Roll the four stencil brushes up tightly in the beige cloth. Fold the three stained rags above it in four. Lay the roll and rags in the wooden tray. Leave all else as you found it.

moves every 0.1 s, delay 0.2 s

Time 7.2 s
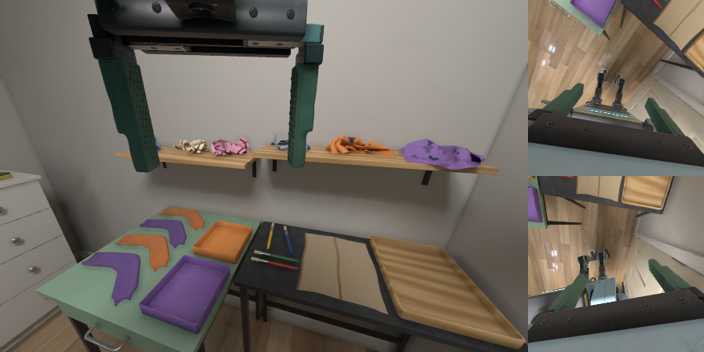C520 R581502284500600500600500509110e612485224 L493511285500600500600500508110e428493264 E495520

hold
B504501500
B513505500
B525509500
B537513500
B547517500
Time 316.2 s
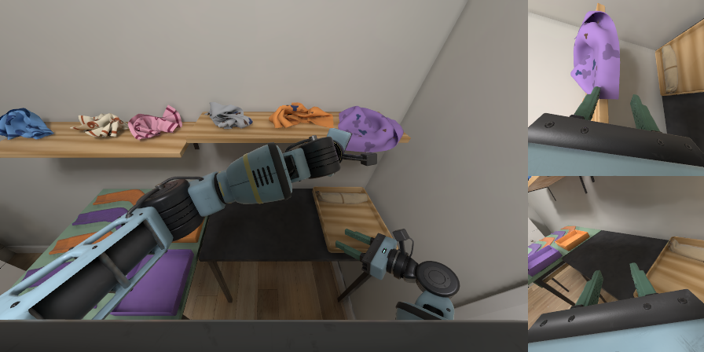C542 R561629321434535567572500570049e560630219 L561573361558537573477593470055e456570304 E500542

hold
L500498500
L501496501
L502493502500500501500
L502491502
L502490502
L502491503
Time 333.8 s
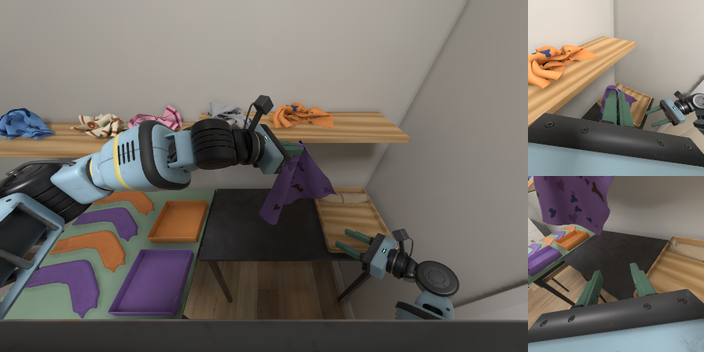C542 R561629321434535567572500570049e560630219 L523560341580536548544521412002e405558302 E500542

L474494495502496508500
L474493496502496507500e484482492
L479495497501496506500
L486497497501497505500
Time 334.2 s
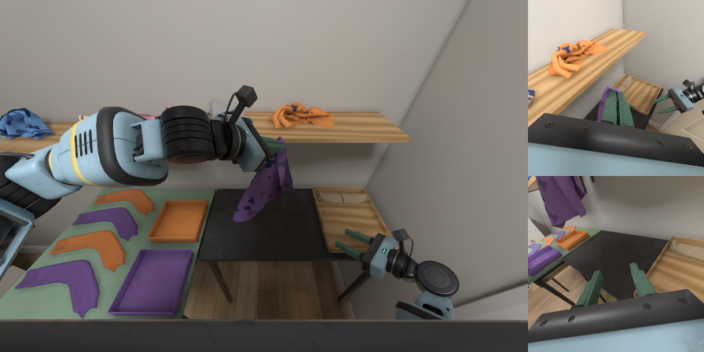C542 R561629321434535567572500570049e560630219 L511557339572544554546529416002e397551300 E500542

L493498498
hold
hold
hold
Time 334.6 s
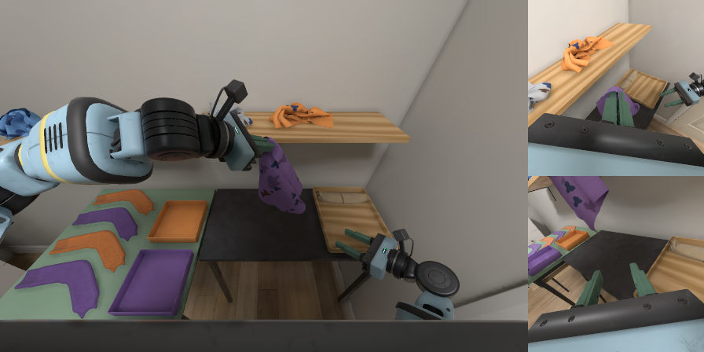C542 R561629321434535567572500570049e560630219 L506555338567547557547533418002e393547297 E500542

hold
hold
hold
hold
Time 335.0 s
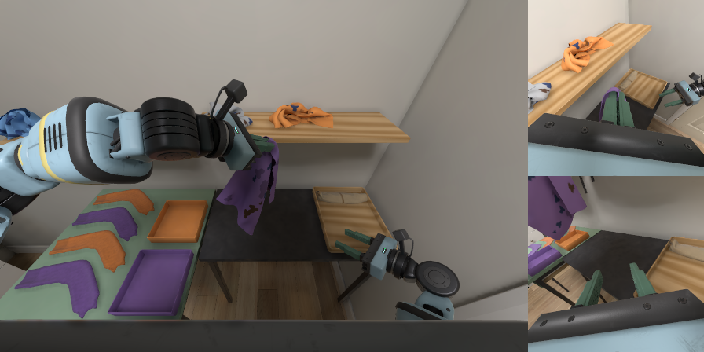C542 R561629321434535567572500570049e560630219 L506555338567547557547533418002e393547297 E500542

hold
hold
hold
hold
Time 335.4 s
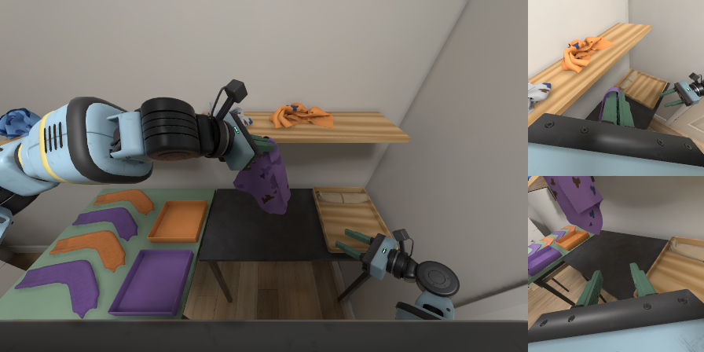C542 R561629321434535567572500570049e560630219 L506555338567547557547533418002e393547297 E500542

hold
hold
hold
hold
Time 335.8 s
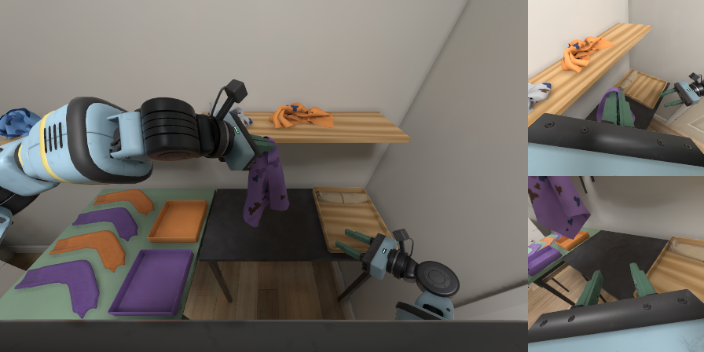C542 R561629321434535567572500570049e560630219 L506555338567547557547533418002e393547297 E500542

hold
hold
hold
hold
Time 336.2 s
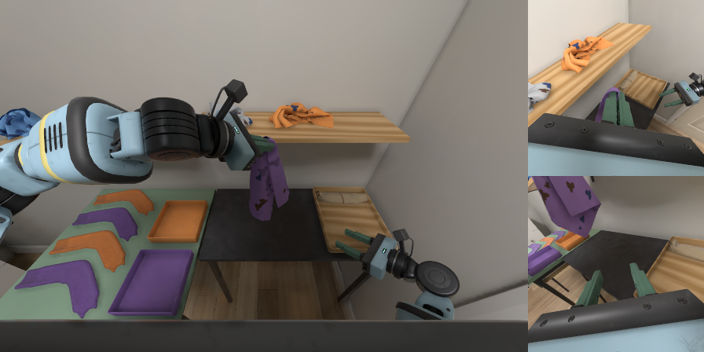C542 R561629321434535567572500570049e560630219 L506555338567547557547533418002e393547297 E500542

hold
hold
hold
hold
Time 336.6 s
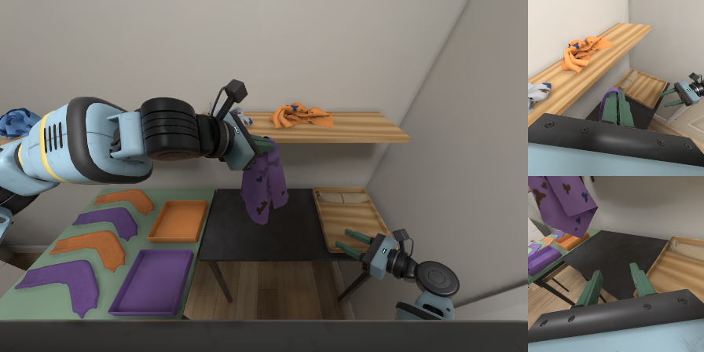C542 R561629321434535567572500570049e560630219 L506555338567547557547533418002e393547297 E500542

hold
hold
hold
hold
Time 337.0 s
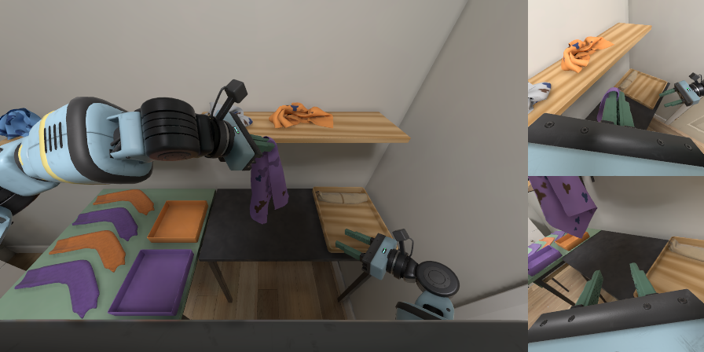C542 R561629321434535567572500570049e560630219 L506555338567547557547533418002e393547297 E500542

hold
hold
hold
hold
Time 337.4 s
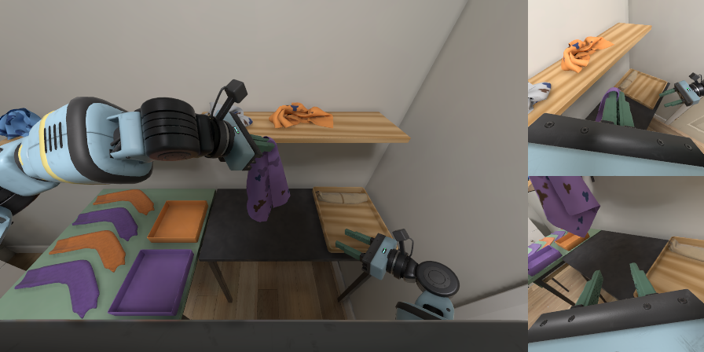C542 R561629321434535567572500570049e560630219 L506555338567547557547533418002e393547297 E500542

hold
hold
hold
hold
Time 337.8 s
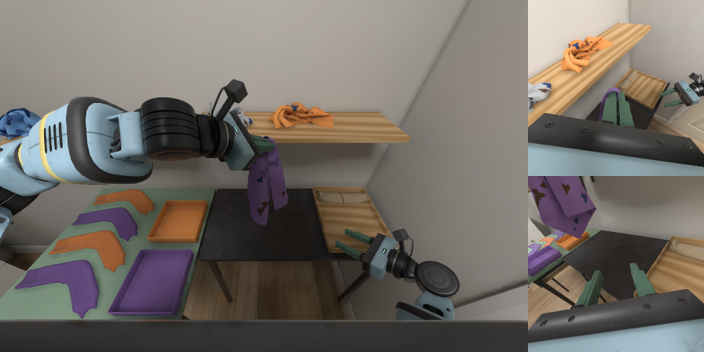C542 R561629321434535567572500570049e560630219 L506555338567547557547533418002e393547297 E500542

hold
hold
hold
hold
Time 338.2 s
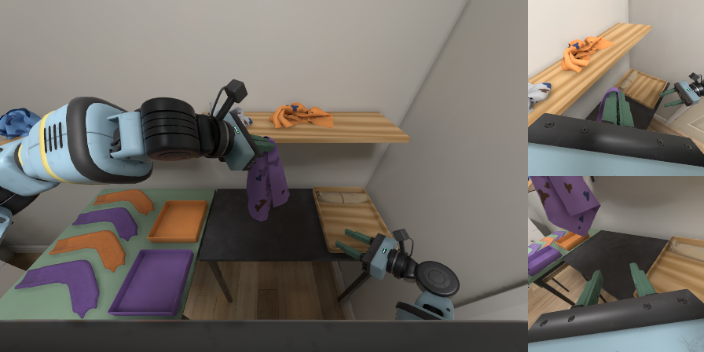C542 R561629321434535567572500570049e560630219 L506555338567547557547533418002e393547297 E500542

hold
hold
hold
hold
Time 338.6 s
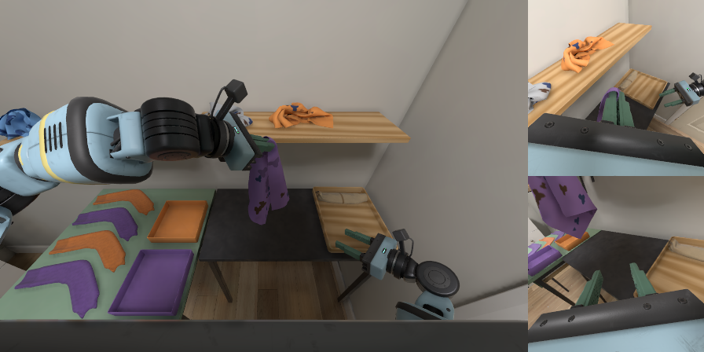C542 R561629321434535567572500570049e560630219 L506555338567547557547533418002e393547297 E500542

hold
hold
hold
hold
